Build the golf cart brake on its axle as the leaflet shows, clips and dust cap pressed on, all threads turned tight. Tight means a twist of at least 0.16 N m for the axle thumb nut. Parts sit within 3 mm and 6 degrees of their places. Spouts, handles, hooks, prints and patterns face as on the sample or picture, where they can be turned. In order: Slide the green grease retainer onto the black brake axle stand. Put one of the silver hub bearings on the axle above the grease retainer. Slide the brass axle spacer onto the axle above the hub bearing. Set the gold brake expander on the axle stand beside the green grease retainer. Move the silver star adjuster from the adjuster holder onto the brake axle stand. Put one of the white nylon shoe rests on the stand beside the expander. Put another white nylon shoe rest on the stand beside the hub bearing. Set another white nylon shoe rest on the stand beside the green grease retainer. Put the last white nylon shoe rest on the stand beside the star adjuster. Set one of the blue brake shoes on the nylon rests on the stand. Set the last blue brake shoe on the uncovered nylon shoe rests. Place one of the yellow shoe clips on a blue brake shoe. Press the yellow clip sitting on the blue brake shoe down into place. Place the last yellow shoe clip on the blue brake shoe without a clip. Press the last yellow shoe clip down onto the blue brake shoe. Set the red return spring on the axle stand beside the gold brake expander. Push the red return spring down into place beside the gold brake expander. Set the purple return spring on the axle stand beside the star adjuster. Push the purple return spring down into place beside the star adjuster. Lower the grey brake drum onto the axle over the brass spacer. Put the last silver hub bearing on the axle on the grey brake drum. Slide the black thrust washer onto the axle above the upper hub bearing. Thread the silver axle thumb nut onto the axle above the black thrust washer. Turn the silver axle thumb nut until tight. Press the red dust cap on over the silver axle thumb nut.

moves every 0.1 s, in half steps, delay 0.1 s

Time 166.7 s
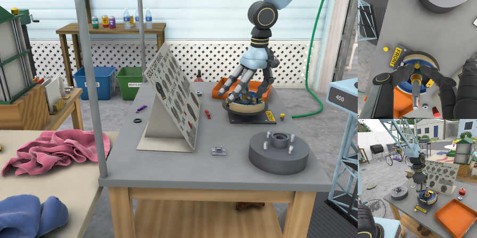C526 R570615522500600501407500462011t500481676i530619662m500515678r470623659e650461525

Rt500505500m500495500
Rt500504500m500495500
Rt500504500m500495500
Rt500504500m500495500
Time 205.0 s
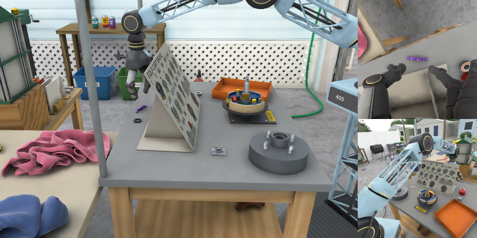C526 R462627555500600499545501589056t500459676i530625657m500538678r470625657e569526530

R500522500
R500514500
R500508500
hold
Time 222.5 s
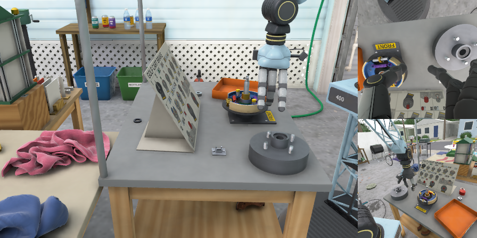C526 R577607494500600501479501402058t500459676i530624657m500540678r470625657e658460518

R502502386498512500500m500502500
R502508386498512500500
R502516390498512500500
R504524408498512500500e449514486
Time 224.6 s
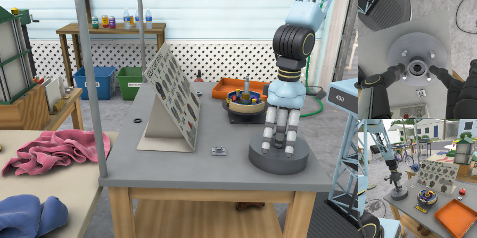C526 R578624461501600500465500406061t500457676i530624657m500541678r470625657e634467510

R500508500
hold
R500500500
hold
Rt500502500m500498500
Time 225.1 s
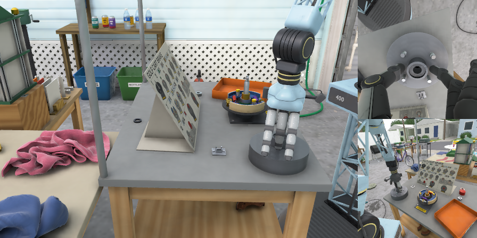C526 R578625461500600500465500406061t500457676i530624657m500541678r470625657e633467510

Rt500505500m500495500
hold
Rt500505500m500495500
Rt500505500m500495500
Rt500505500m500495500
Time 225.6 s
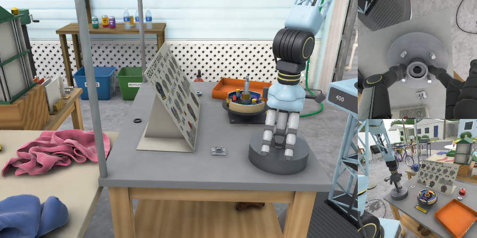C526 R578625461500600500465500406050t500462676i530624657m500535678r470625657e633467510

Rt500505500m500499500
Rt500513497i500497503m500480495r500497503
Rt500526491i500493506m500460484r500493506
Rt500537485m500446473r500493506
R500498500t500536485i500492506r500493506
R500486500t500537485i500492506m500446473r500492506
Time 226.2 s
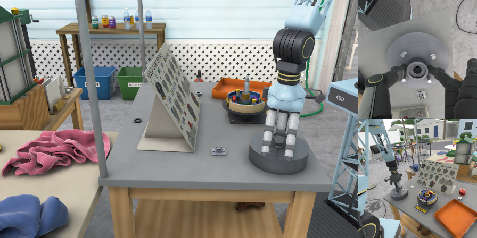C526 R578625461500600500465500406044t500465676i530619662m500533678r470619662e633467510

R500470500i500492506r500492506
R498442506500496500500i500492505m500446472r500492506
R497416514500494502500i500492505r500492505
R495388532500492502500i500492505
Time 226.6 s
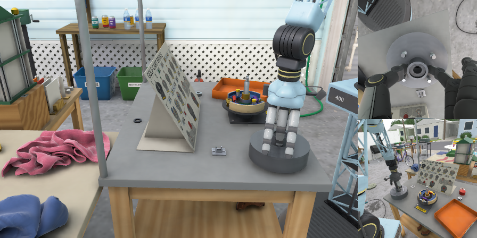C526 R578619461500600500467500406044t500465676i530609669m500533678r470611668e641464512

R492382548500490500500i500492505r500497502
R487392568500488500500i500492505r500496502
R487410580500488500500
R484420589502490500500
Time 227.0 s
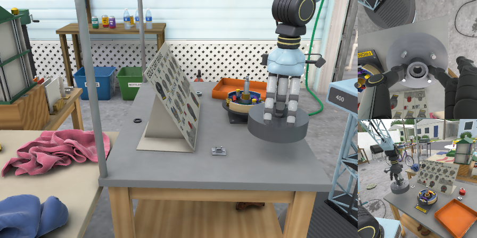C526 R576599472500600499474499403044t500465676i530600674m500533678r470605672e660459516

R484426595502490500500i500499500r500497502
R482434599502490498500r500496502
R482442603502492500500
R482446605500492500500i500498500r500499500
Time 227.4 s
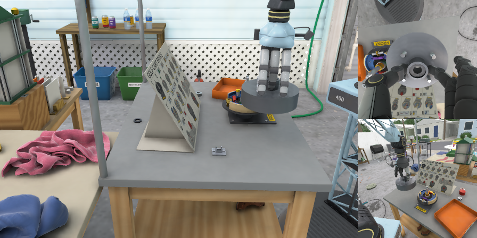C526 R573586492500600500481500402044t500465676i530598675m500533678r470600675e670458516

R482448605500490500500i500497501r500499500
R482450607502490500500i500497501r500498501
R482454607502490500500
R482460605502490500500r500497501
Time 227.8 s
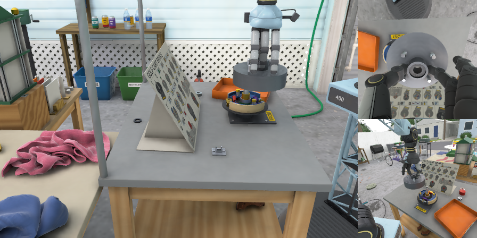C526 R569578515500600499488499401044t500465676i530595676m500533678r470598675e673458518

R484470599502490500500
R487488578502492500500
R492506550502494500500
R495514522
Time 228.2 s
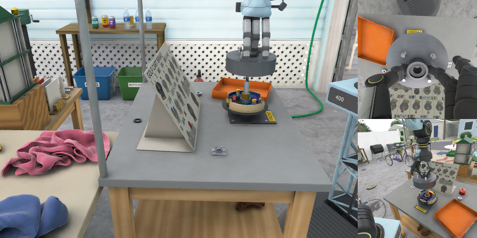C526 R566575533500600499495499400044t500465676i530595676m500533678r470595676e669458521

R500514506
R502506498
R502502498
R500496498
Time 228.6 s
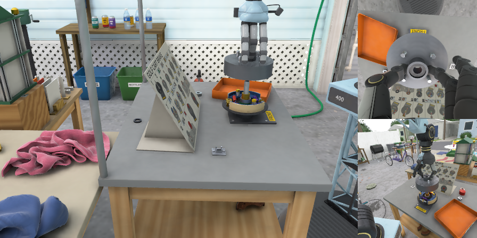C526 R565580535500600500496500400044t500465676i530595676m500533678r470595676e667458521

hold
hold
R502488500
hold
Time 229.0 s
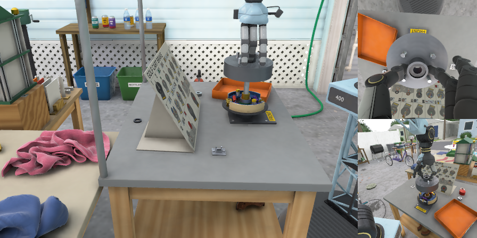C526 R565581535500600500496500400044t500465676i530595676m500533678r470595676e667458521

hold
hold
hold
hold
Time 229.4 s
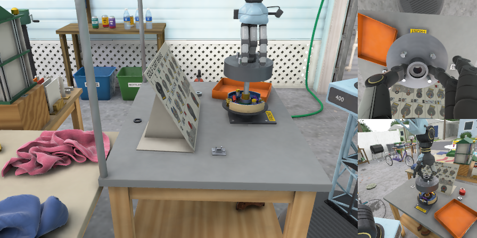C526 R565581535500600500496500400044t500465676i530595676m500533678r470595676e667458521

hold
hold
R502500500498498500500
R502514500
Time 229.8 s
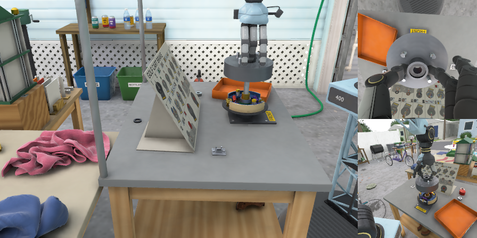C526 R565581535500600500496500400044t500465676i530595676m500533678r470595676e667458522

R502532502498498500500
R502540500
R502542500
R500534500
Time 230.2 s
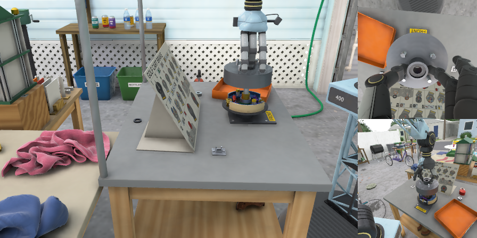C526 R566590535501600499497499400044t500465676i530595676m500533678r470595676e661459523

R502528500
R502526500
R502528500
R500532500e473506517
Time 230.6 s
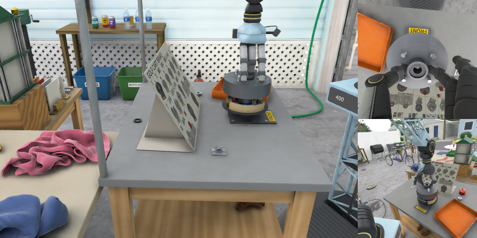C526 R565599535500600499497499400044t500465676i530595676m500533678r470595676e656460525

R502536500e471508519
R502536502e471510515
R502526498e478510507
R502510498e488506504
